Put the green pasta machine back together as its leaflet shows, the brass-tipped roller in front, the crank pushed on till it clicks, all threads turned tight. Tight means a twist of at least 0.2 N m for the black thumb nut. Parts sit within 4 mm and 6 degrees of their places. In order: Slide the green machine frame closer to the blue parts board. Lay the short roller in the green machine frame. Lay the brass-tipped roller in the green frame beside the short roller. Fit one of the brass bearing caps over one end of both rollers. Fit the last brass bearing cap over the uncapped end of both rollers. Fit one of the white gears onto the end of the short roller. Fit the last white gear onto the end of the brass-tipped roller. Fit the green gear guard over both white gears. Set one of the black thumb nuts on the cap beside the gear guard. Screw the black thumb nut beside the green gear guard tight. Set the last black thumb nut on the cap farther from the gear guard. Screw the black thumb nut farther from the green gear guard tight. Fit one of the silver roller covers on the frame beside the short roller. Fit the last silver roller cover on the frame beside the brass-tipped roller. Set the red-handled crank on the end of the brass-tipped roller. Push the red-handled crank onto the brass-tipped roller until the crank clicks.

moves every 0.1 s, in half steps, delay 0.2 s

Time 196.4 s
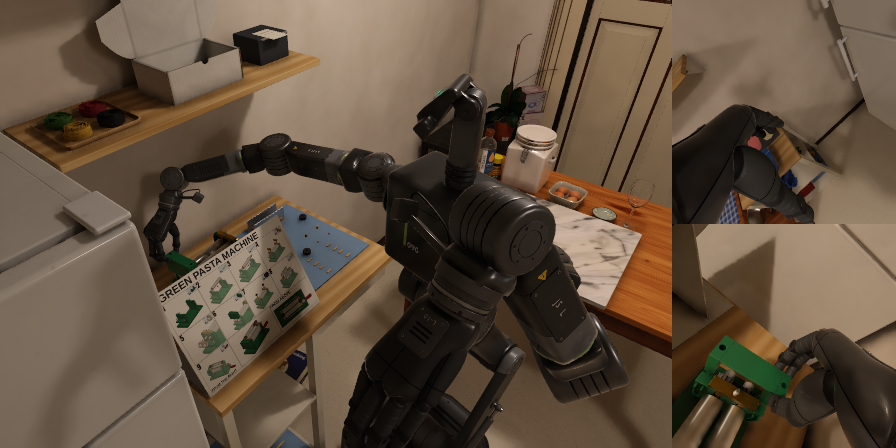C537 R374731520506600496449500414025t514527624i525567626m506567624r490543556l478542550e455669555 L513616324500600500577500564096t515512623i521394624m504394625r487393622l472396602e575631350

R503508501
R504508498
R504508500m499489496
R504506498
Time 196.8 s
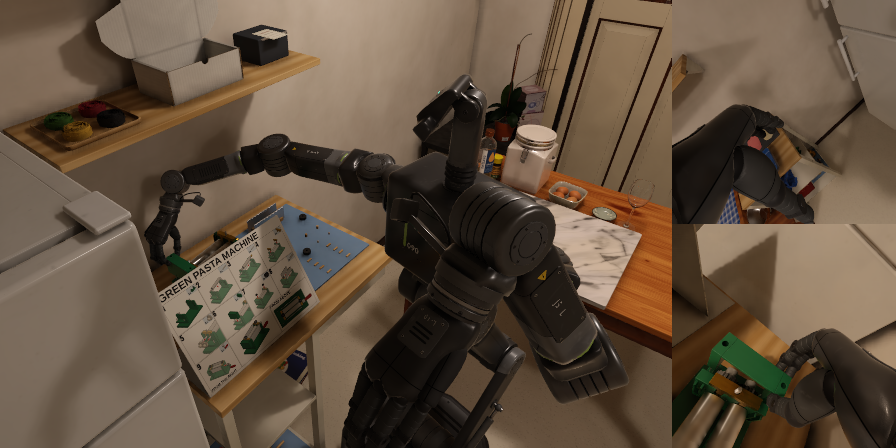C537 R374734520506600496449500414025t516526624i523567625m507566624r490543556l478542550e455669554 L513616324500600500577500564096t515512623i521394624m504394625r487393622l472396602e575631350

R503502501
hold
hold
hold
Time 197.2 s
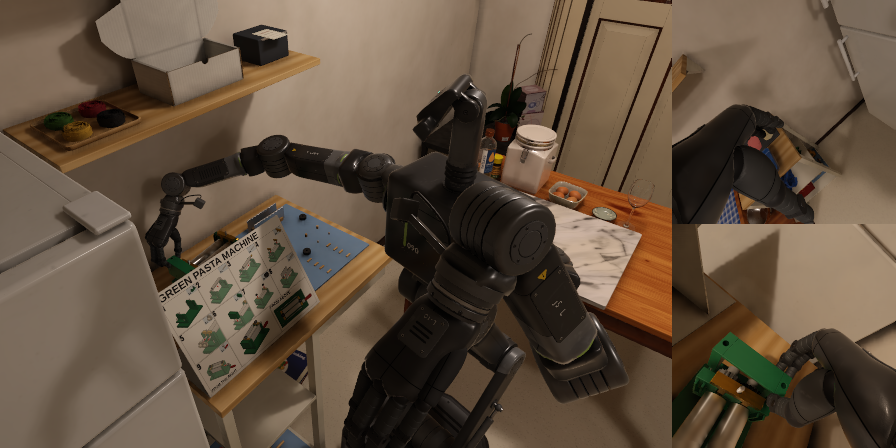C537 R374736520506600496449500414025t516527624i522567625m506566624r490543556l478542550e455670554 L513616325500600500577500564096t515512623i521394624m504394625r487393622l472396602e575631350

Rt503531488
hold
R504494500
hold
hold
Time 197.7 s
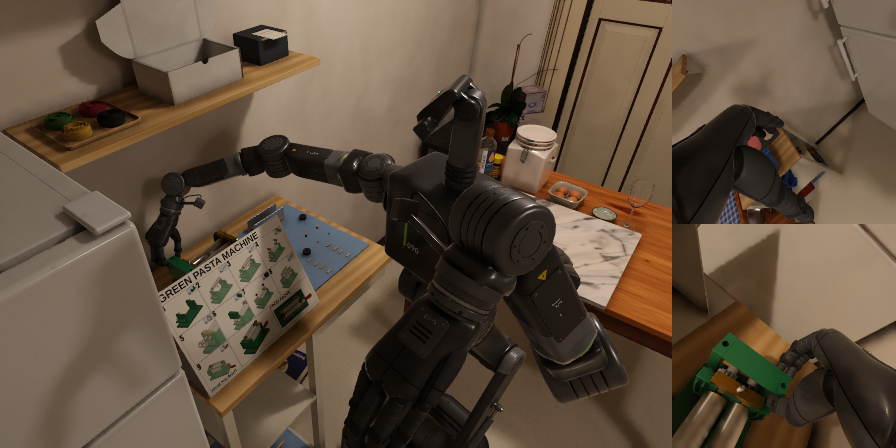C537 R374736520506600496449500414025t516527624i522567625m506566624r490543556l478542550e455670554 L513616325500600500577500564096t515512623i521394624m504394625r487393622l472396602e575631350

R504496500
hold
hold
R502498499499492498500t502531488
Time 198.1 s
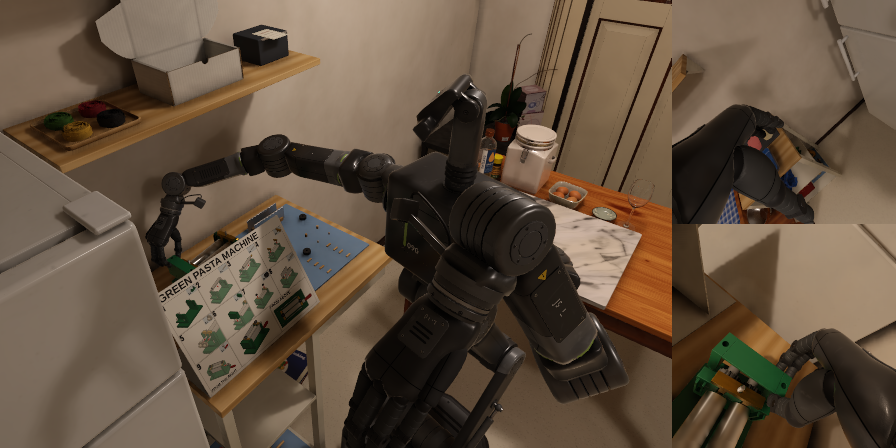C537 R374735520506600496449500414025t516527624i522567625m506566624r490543556l478542550e455670554 L513616324500600500577500564096t515512623i521394624m504394625r487393622l472396602e575631350

R502498499500484496500
R502498499
hold
R504496500500498500500
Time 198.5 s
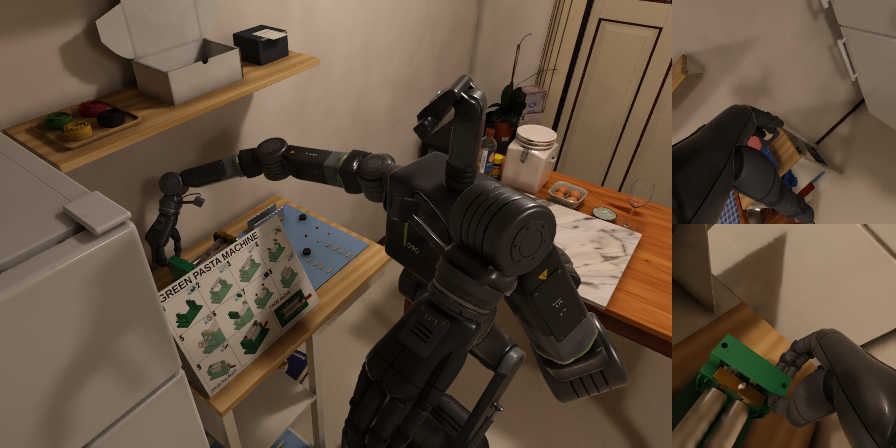C537 R374736520508600497455501411025t515527624i522567625m506566624r490543556l478542550e453671552 L513616325500600500577500564096t515512623i521394624m504394625r487393622l472396602e575631350

R504496500
hold
hold
R502496499500502500500
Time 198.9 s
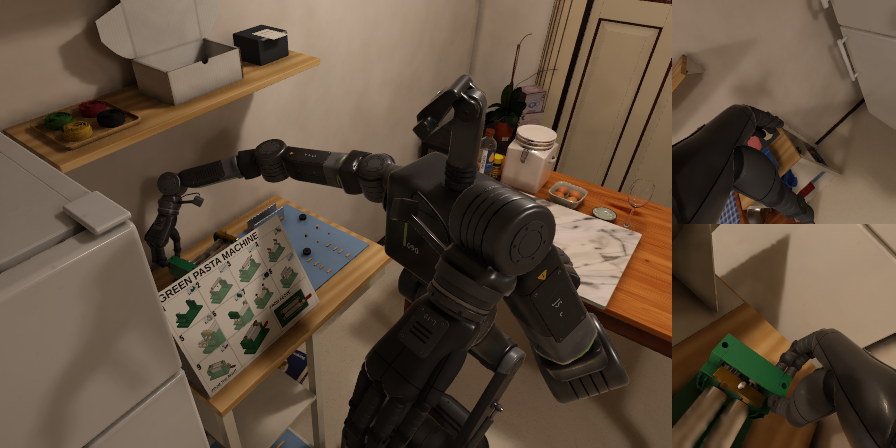C537 R374736520508600497456501410025t515527624i522567625m506566624r490543556l478542550e452671550 L513616325500600500577500564096t515512623i521394624m504394625r487393622l472396602e575631350

R502498499501504502500
R503500501503504501500
R504502500
R504504498
R504508498
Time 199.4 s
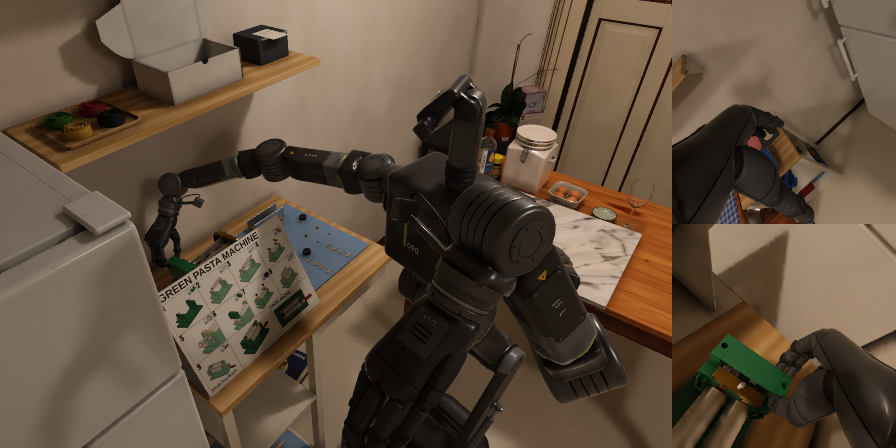C537 R374736520508600498454501411025t515527624i522567625m506566624r490543556l478542550e453671551 L513616324500600500577500564096t515512623i521394624m504394625r487393622l472396602e575631350

R502508499
R504508500
R504492500
hold
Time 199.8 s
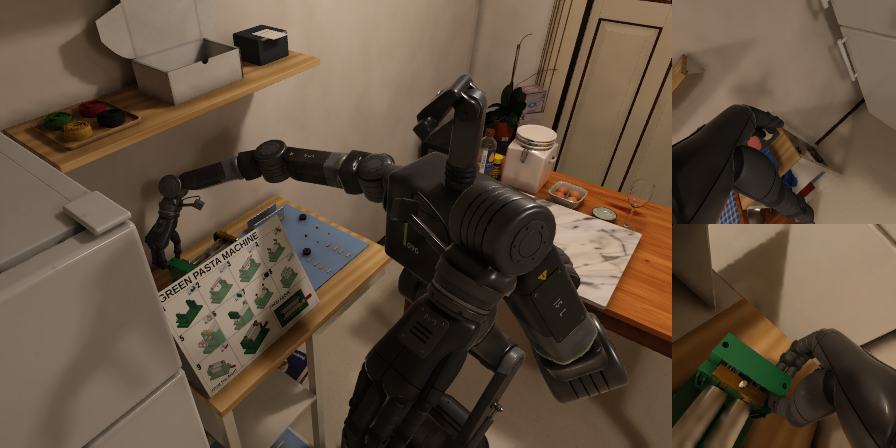C537 R373738520508600498454502411025t514527624i522567625m506566624r490543556l478542550e453672550 L513616324500600500577500564096t515512623i521394624m504394625r487393622l472396602e575631350

hold
R504496500
hold
hold
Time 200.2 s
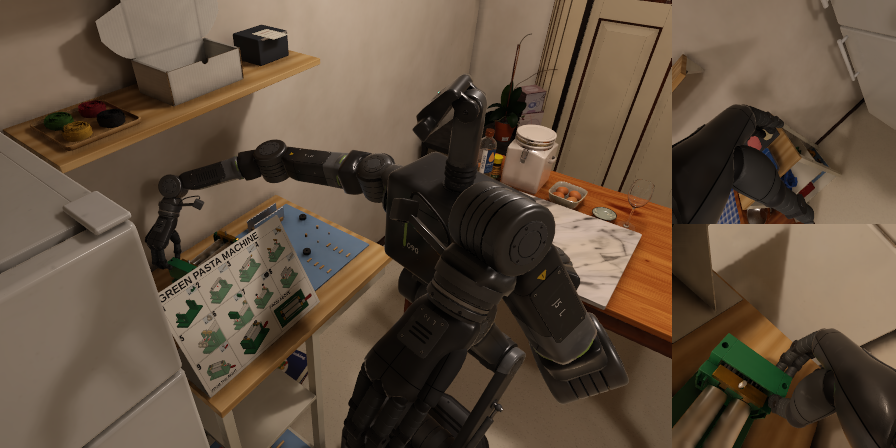C537 R374738520508600498454502411025t514527624i522567625m506566624r490543556l478542550e453671550 L513616324500600500577500564096t515512623i521394624m504394625r487393622l472396602e575631350

R504488498
R504482500
R503482501
hold
hold
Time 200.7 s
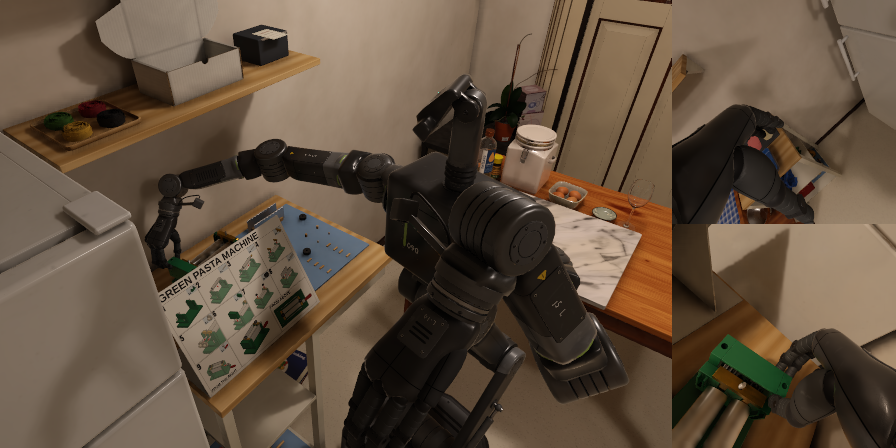C537 R374736520508600498454502411025t514527624i522567625m506566624r490543556l478542550e453671551 L512616324501600500577500564096t515512623i521394624m504394625r487393622l472396602e575631350

R504496498
hold
hold
R504496500498502501500
R504498500498504501500
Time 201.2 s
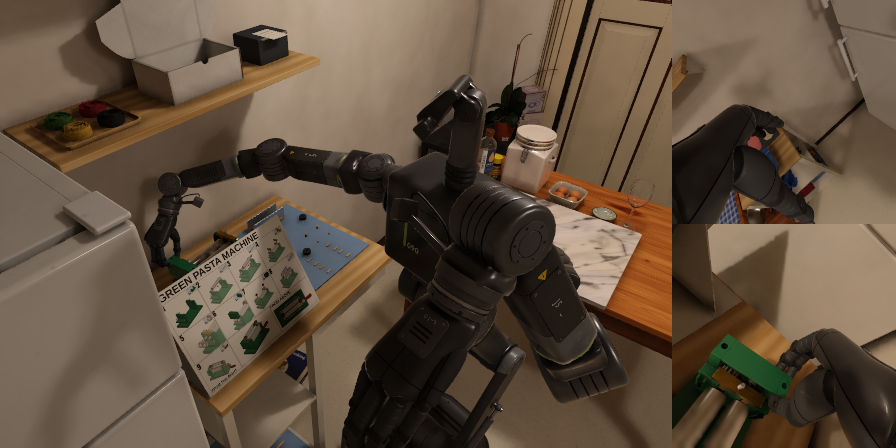C537 R374736520508600498454502411025t514527624i522567625m506566624r490543556l478542550e453671551 L513616324500600500577500564096t515512623i521394624m504394625r487393622l472396602e575631350

R504500500
R504502498
R504506498
R504508498
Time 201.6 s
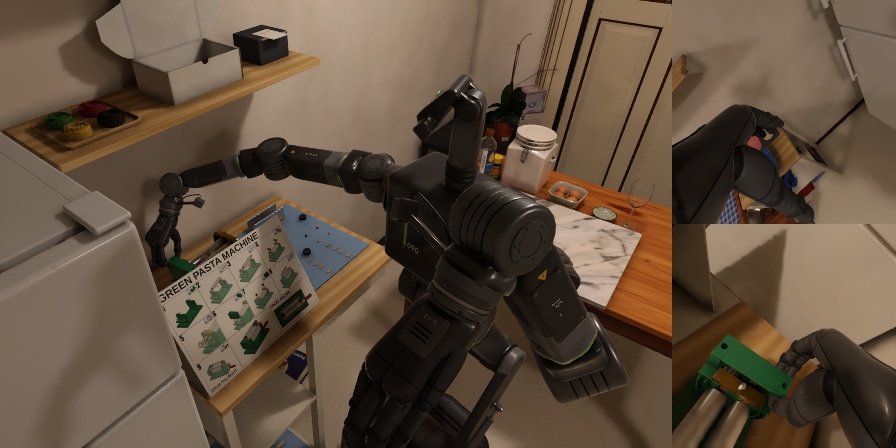C537 R374736520507600497453501412025t514527624i522567625m506566624r490543556l478542550e454671552 L513616325500600500577500564096t515512623i521394624m504394625r487393622l472396602e575631350

R503508501
R502506499
R504506498
R504506498
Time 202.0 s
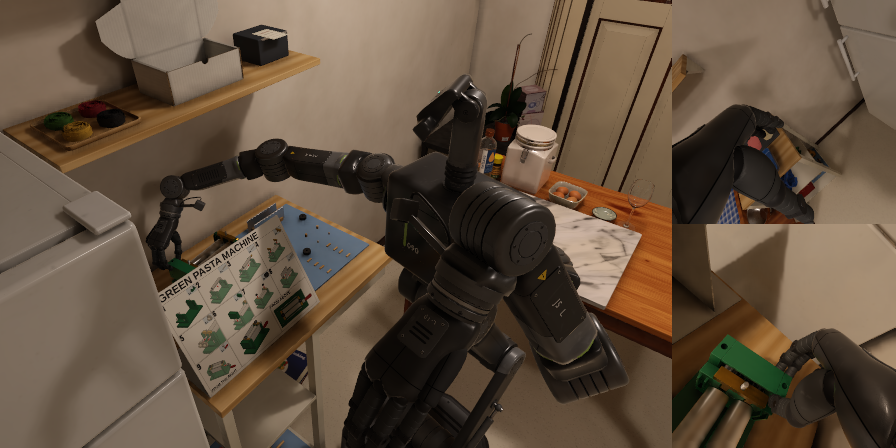C537 R374738520507600497453501412025t514527624i522567625m506566624r490543556l478542550e453672552 L513616324500600500577500564096t515512623i521394624m504394625r487393622l472396602e575631350

R504504500
R504496500
hold
hold
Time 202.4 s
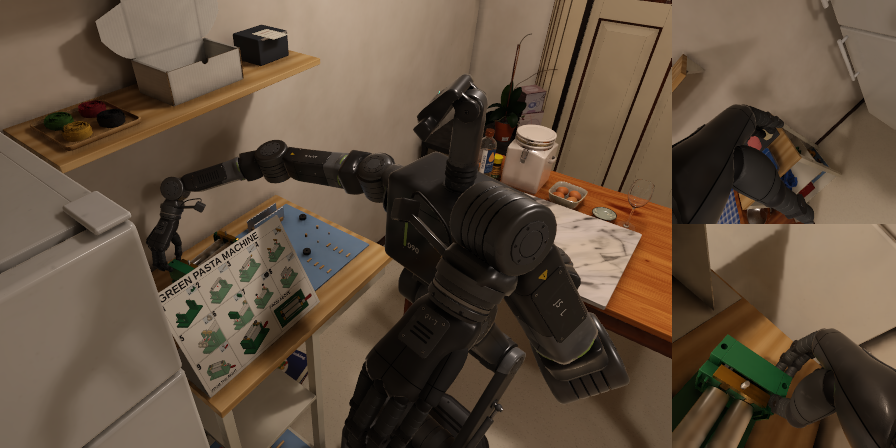C537 R374739519507600497452501412025t514527624i522567625m506566624r490543556l478542550e453672551 L513616324500600500577500564096t515512623i521394624m504394625r487393622l472396602e575631350

hold
hold
hold
Rt502516496i500491498m500494499
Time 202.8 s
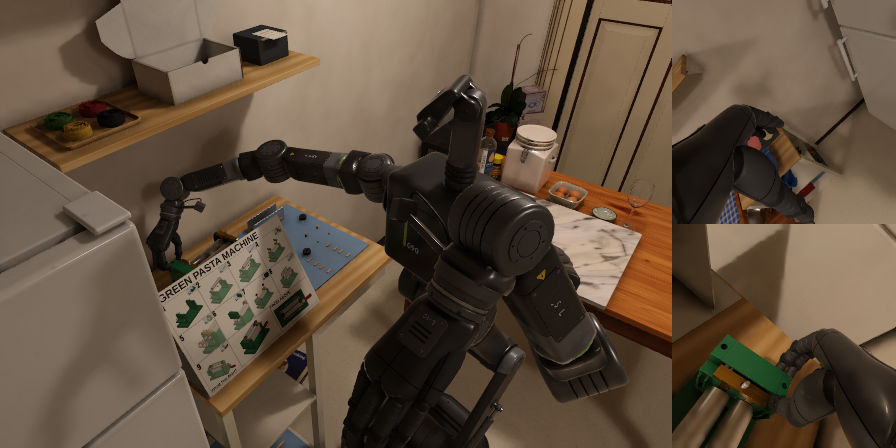C537 R374739519507600497453501412025t514527624i522567625m506566624r490543556l478542550e453672551 L512616325501600500577500564096t515512623i521394624m504394625r487393622l472396602e575631350

Rt501500500i500499500m500499500
Rt500499500i500501500m500501500
Rt500499500i499501500m500501500
Rt500499500i499502500m500502500
